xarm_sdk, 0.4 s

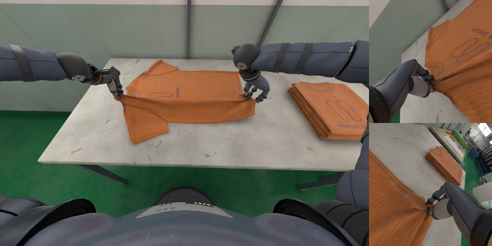R 542 -293 99, 0 0 -100, 15 -99 0, 17, tips 12 37 124, 21 50 126, 4 86 125, -13 63 122, -27 65 109. L 558 300 102, 0 0 -100, -100 3 0, 0, tips 16 -34 125, 22 -49 125, 5 -49 126, -12 -46 121, -27 -87 110. Base. Head 0 55. Camera 122 0 492, 57 0 -82, 0 -100 0
right.set_servo_cartesian([542.4, -292.8, 99.3, 180.0, 0.2, 8.5])
right.set_gripper_position(147)
right.move_thumb(12.3, 36.7, 124.1)
right.move_index(20.6, 50.4, 125.6)
right.move_middle(3.8, 86.1, 125.2)
right.move_ring(-12.8, 62.8, 121.5)
right.move_little(-27.2, 64.8, 109.5)
left.set_servo_cartesian([557.6, 299.7, 101.8, -179.8, 0.1, -91.7])
left.set_gripper_position(0)
left.move_thumb(16.0, -34.1, 124.5)
left.move_index(21.7, -49.5, 125.4)
left.move_middle(4.8, -48.7, 125.7)
left.move_ring(-12.1, -46.3, 121.2)
left.move_little(-27.3, -87.1, 109.8)
base.move(0.0, 0.0, 0.0)
head.move(0.1, 55.0)

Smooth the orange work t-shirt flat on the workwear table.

right.set_servo_cartesian([551.5, -293.2, 119.7, 180.0, 0.2, 9.3])
right.set_gripper_position(18)
right.move_thumb(16.4, 53.5, 117.8)
right.move_index(19.6, 37.5, 120.5)
right.move_middle(3.7, 85.9, 125.1)
right.move_little(-27.2, 64.7, 109.5)
left.set_servo_cartesian([567.5, 299.8, 121.5, -179.8, 0.1, -91.7])
left.move_thumb(20.2, -71.3, 106.3)
left.move_index(18.1, -27.6, 114.4)
left.move_middle(5.2, -37.6, 119.0)
left.move_ring(-12.2, -47.6, 121.6)
left.move_little(-27.9, -87.9, 109.9)
head.move(0.0, 55.0)
